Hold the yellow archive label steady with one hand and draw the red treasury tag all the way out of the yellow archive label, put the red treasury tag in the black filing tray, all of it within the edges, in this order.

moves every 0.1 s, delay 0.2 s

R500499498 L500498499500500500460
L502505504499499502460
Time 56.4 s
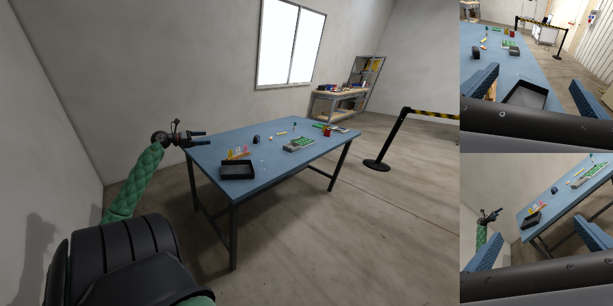C528 R617566305466507594588537529110e630662177 L471576436595507531531500405110e376651330

L505516513498497506460
L508526521496495509500
L510531525495494510460
R500499499 L512536529494493512460
L512538531494492513466
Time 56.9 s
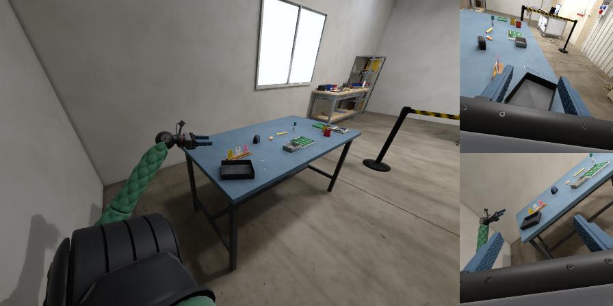C528 R617567304466507594588537529110e630662177 L474585443592517535536499407060e373647332

L512539531494492514500
L512540532493492514500
L512538532494492513500
L514538531495493512500
L515534528495494510500
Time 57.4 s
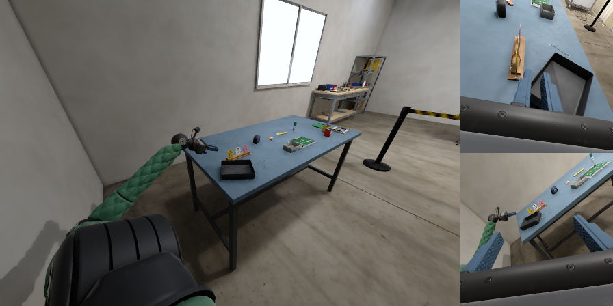C528 R618567299466507594588537529110e631663172 L482607456580542543548498412015e369634338

L516530525496495508500
L516523519498497506500e506478526
L514517514499498504500
L511510509
L508505505
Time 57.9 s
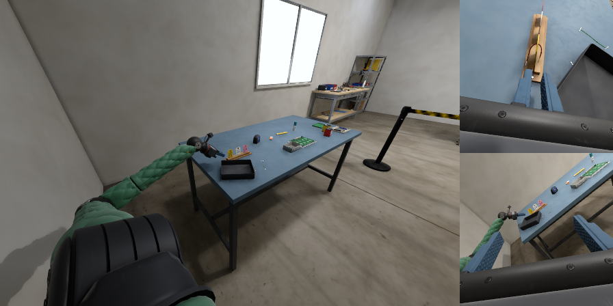C528 R618567299466507594588537529110e631663171 L491624469569557545555500417015e370622352

L504501501
hold
L500498499
hold
hold
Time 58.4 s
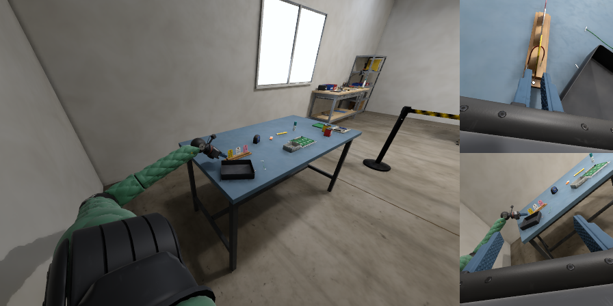C528 R618567299466507594588537529110e631663171 L493627472568557546556500417015e372619355

hold
hold
L500496497
hold
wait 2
L502498501
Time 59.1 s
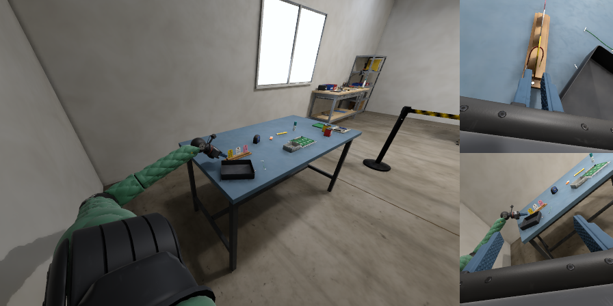C528 R618567299466507594588537529110e631663171 L493627471568557546556500417015e372619355

L505499503500499500500
L507501504
L508503504
L507502504
L507502503
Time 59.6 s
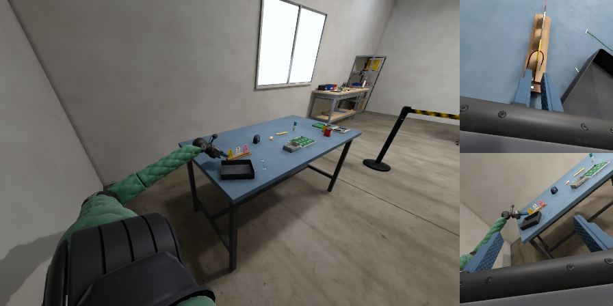C528 R618567299466507594588537529110e631663171 L496628473568557546557500418015e373618357

L505501501
L503500500
hold
hold
hold
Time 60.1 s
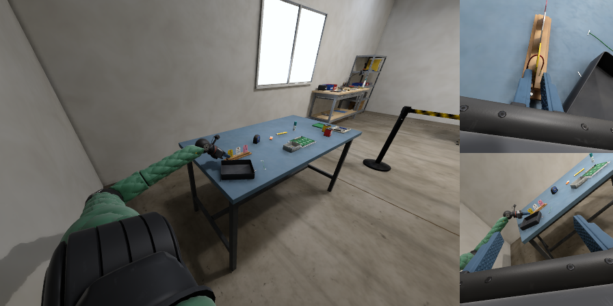C528 R618567299466507594588537529110e631663171 L499629475568557546557500417015e375617360

L500498498500500500485
hold
hold
hold
hold
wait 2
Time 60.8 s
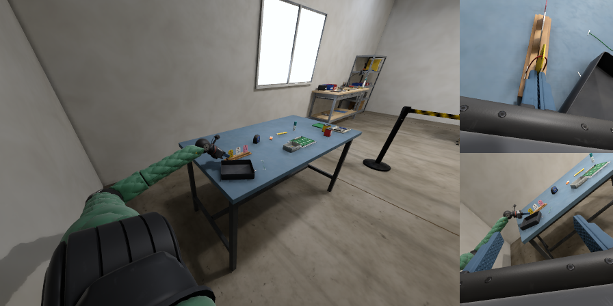C528 R618567299466507594588537529110e631663171 L499629475568557546557500418001e375617360

L500495499
L500492499
L500489498
L500487498
L500483498
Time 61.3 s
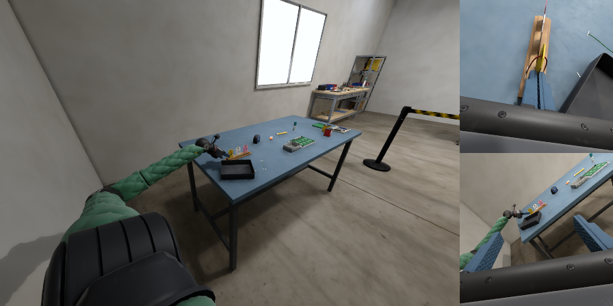C528 R618567299466507594588537529110e631663171 L499628475568557546557500418001e375617360

L501480497
L502478495
L503479494
L503483495
L502488496
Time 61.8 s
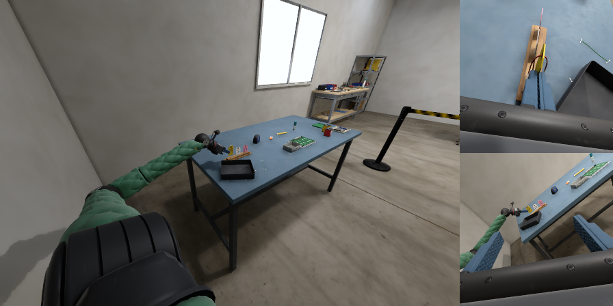C528 R618567299466507594588537529110e631663171 L499620474568557546557500418001e374614361

hold
hold
hold
hold
hold
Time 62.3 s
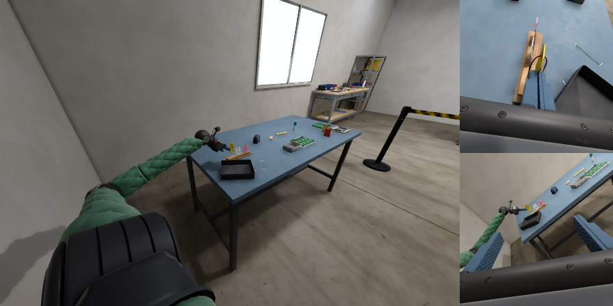C528 R618567299466507594588537529110e631663171 L500616473568557546557500418001e374613362

hold
R492502504500499495460 L501496490501502500500
R483506511500498490460 L503495481502504501500
R478508516501497486460 L503495476502505501500
R475509518501497485460 L504496472502506501500
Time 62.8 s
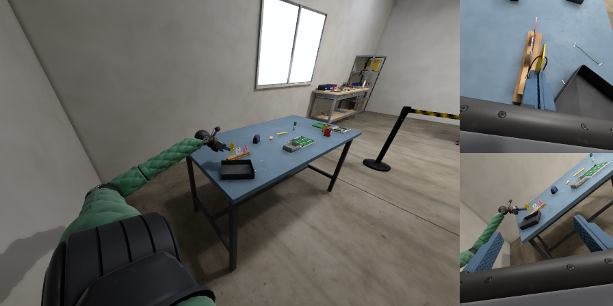C528 R617568300466508594589535529110e631662172 L500615472568557546556500417001e374614361

R473510519500497483460 L504496467503507501500
R472511520500496482460 L505497463503508501500e493507488
R471511521500496481474 L505497460503509501500e493506487
R470512522500496481500 L506498458503509501500
R470511521501496482500 L506498458503509501500
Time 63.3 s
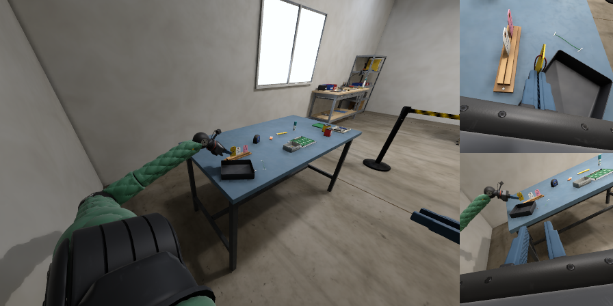C528 R604573311464518592593508535016e635659180 L502614456572557541546506411001e371618355

R470512521501496482500 L506499457503510501500
R470511522500496481500 L506498456504510501500
R470511522500496481500 L506499456504510501500
R470512521500496481500e502492534 L505499458503510501500
R470512521500496481500 L505500458503510501500
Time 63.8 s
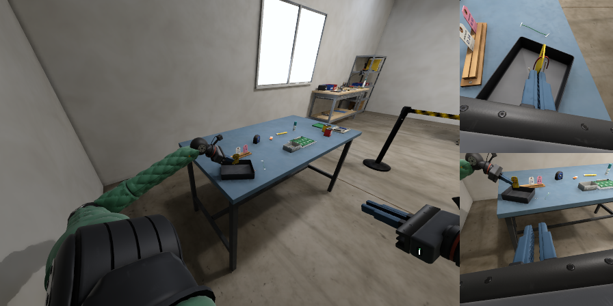C528 R588580323466530589588476542009e638655195 L505614434577556532530512405001e367624346

R470511522500496481500 L506502461503508501500e494502490
R471511521500496482500 L505505465502507501500
R470511521500496482500 L504509470502506501500
R471511521501496481500 L503512475501504501500
R470511522501496481500 L503514480501503500500
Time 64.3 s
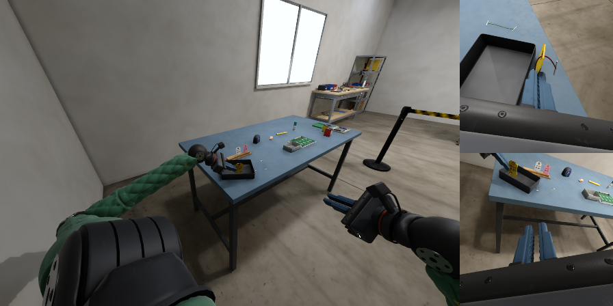C528 R572587336472541587571448547009e640650213 L508616413580556523515518403001e364627338

R470512522500496481500 L502516484
R469511521500496482500 L501516489500501500500
R470511521500496482500 L500514493
R470512522500497481500 L500510496
R470512522500496481500 L500507497
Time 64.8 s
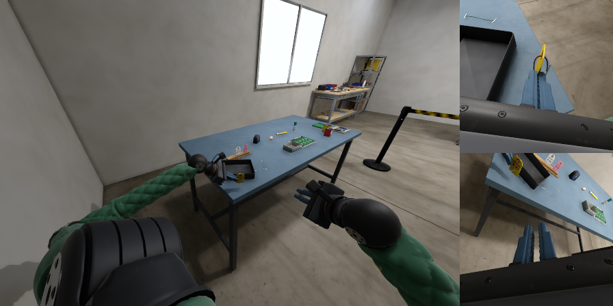C528 R556594348481548585545427551009e639642232 L510624404580556520510520403001e363631331

R470511521501496481500 L500504498
R471510521501496482500 L500501498
R471510521500496482500e485481537 L500499498
R470511521500496481500
R470512521500496481500
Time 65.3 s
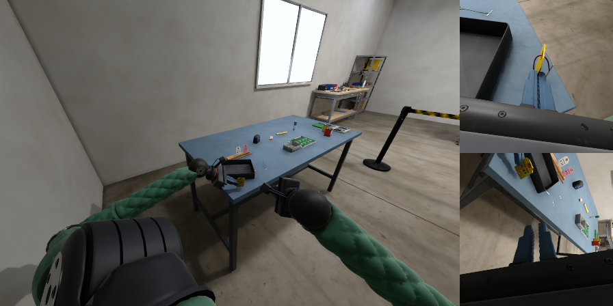C528 R540601361493552585514416553009e635631252 L510629403580556519510520402001e363632329

R470512522500496481500
R471511522500496482500 L500498499
R472511522501497484500e487463537
R478513522501497486500e492455533
R484515522500497489500e492458528
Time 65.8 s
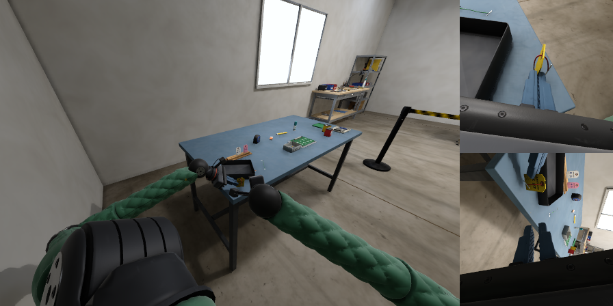C528 R524608373505553585480417553009e627619271 L510629403580556519510520402001e363632328

R490516522500498493500e491469521
R495517522500499495500e491476517
R499515519e493485511
R501512514e495494506
R501508510e496497504
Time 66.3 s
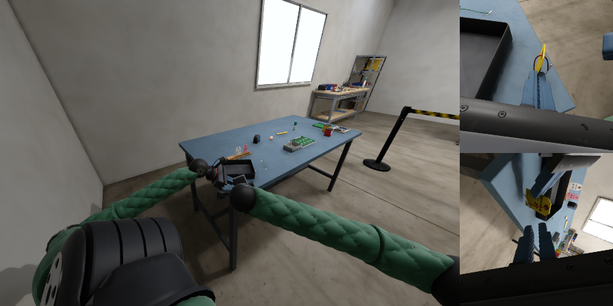C528 R517617386512550586464422551009e623599284 L510629403580556519510520402001e363632328

R500504505e497498503
R500502502
hold
R500498499
hold
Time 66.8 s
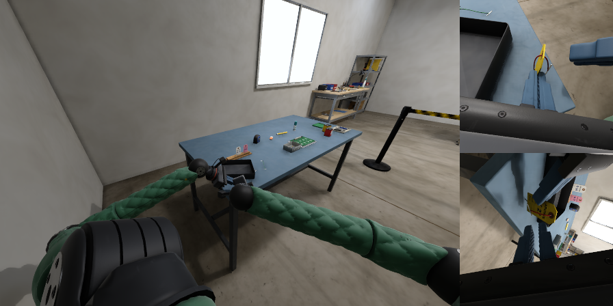C528 R517622392512551585463422551009e622597286 L510629403580556519510520402001e363632328

hold
hold
R500498498
R500497497
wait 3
R500501502501501505500e501499500
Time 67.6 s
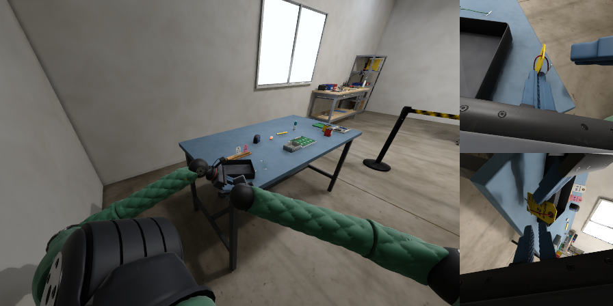C528 R517622391512551585463422551009e622597286 L510629403580556519510520402001e363632328

R501505505502502511500e503494500
R502507507504503515500e506483501
R501507508504503516500e506471504
R501508508503502514500e504462507
R501507507503502512500e500457510
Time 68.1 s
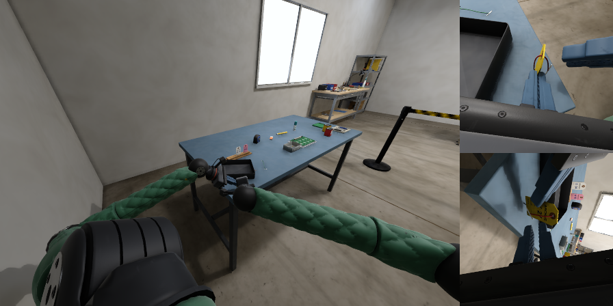C528 R518625394507549587479415549009e624593286 L510629403580556519510520402001e363632328

R500506506502501507500e497468509
R498504505500500503500e494481508
R498502503e493494506
R500500502500500500500e495497504
Re497501502
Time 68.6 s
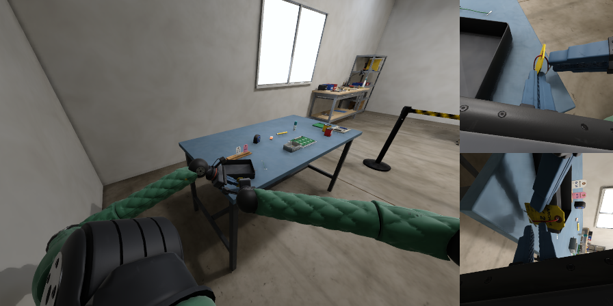C528 R517628398501547588492412547009e625576289 L510629403580556519510520402001e363632328

hold
hold
R500498499500500500491
hold
hold
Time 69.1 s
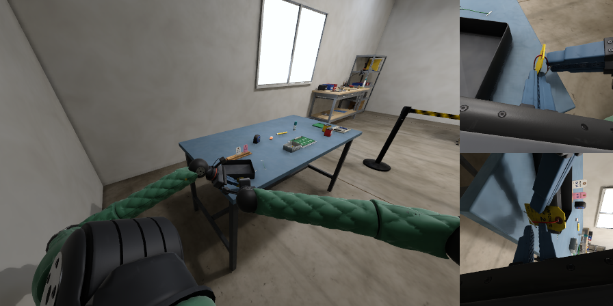C528 R517629399501547588492412547009e624575290 L510629403580556519510520402001e363632328

hold
hold
hold
hold
R500498497500501505500
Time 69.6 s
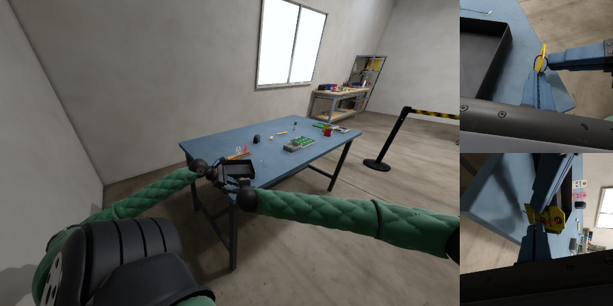C528 R518629399501547588492412547001e624575290 L510629403580556519510520402001e363632328

R501498496499503510500
R503497496499504514500
R502496496499504517500
R502497496499504518500
R502497496499505518500
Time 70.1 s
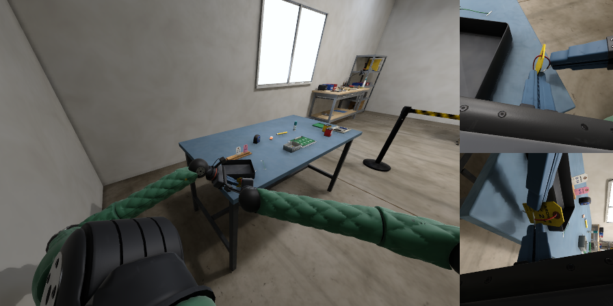C528 R518629398498548588508413548001e626581287 L510629403580556519510520402001e363632328

R501497496499505519500e504529488
R501497495499505518500
R501496495499505518500
R500496496499506518500
R500497497499507516500e495527492
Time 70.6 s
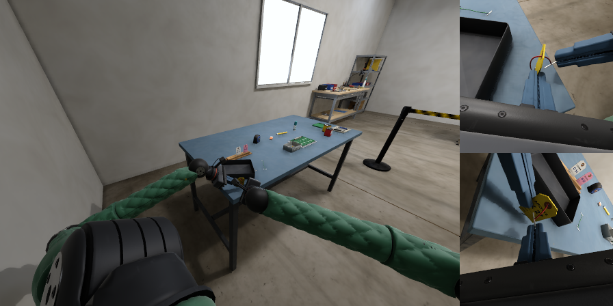C528 R519628396489548587542423548001e630596280 L510629403580556519510520402001e363632328

R499497497499508514500e499497502
R497496497500507512500e504454515
R497497498500506509500e505423523
R498498498500505506500e497416525
R501497498499505506500e493434519
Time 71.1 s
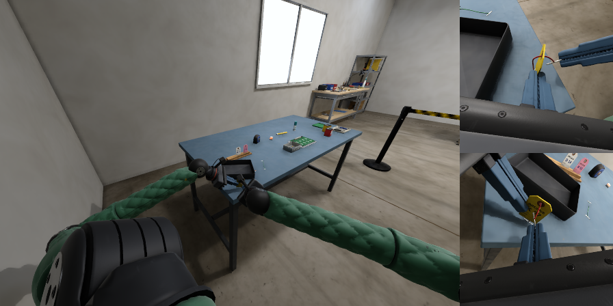C528 R518627395488546588566438542001e631597279 L510629403580556519510520402001e363632328

R500497498499505506500e494469510
R500498498499506507500e490469511
R498498498499506509500e486463513 Le501498502
R497496499499507509500e487470512
R497498498498509511500e490494508
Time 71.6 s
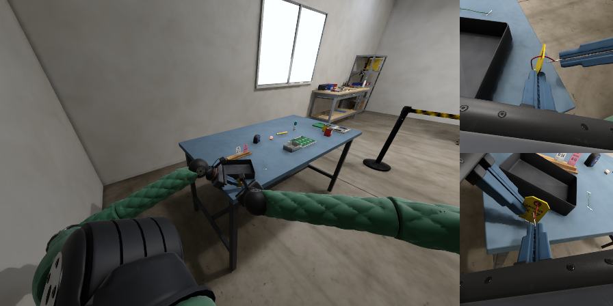C528 R518626395491545589577447535001e629567287 L510629403580556519510520402001e363632328

R496496498499510513500
R496495498499511515500
R497495498499512515500e498529500
R497496498499511514500e494526502
R496496499499510512500
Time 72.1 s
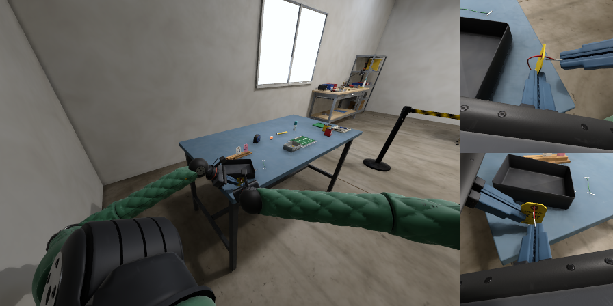C528 R517625394496546589592468521001e627566289 L510628403580556519510520402001e363632328

R496497499499507509500
R498496499500505506500
R499497498501503504500
hold
R500498499
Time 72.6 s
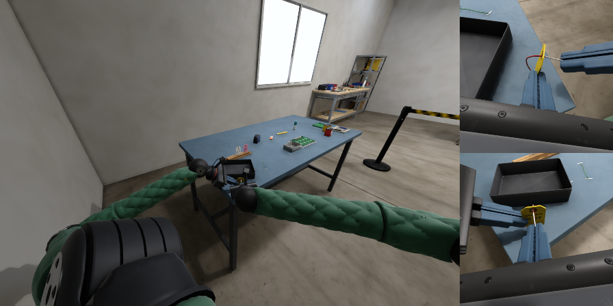C528 R515624394500547588599486507001e625576289 L510629403580556519510520402001e363632328

hold
hold
R500499499
R500499500
R501498501
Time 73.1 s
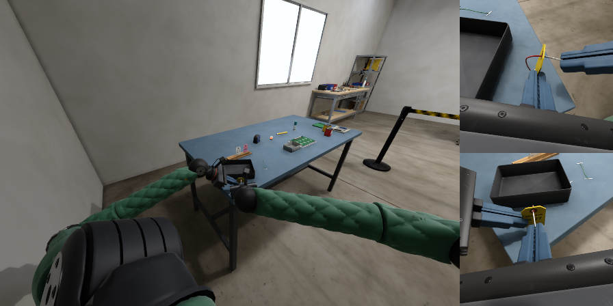C528 R515624394500546589599486507001e625578289 L510629403580556519510520402001e363632328

R500498502
R500498503
R500498504
R500497504
R499497502
